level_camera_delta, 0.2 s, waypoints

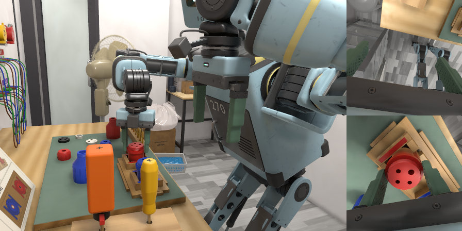R -103 300 732, 0 100 0, 100 0 -9, 57. L 80 127 433, 1 100 0, -37 0 93, 110. Base. Camera 383, 1 25 97, 100 -5 0

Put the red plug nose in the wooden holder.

R500501500500500500512 L500500500
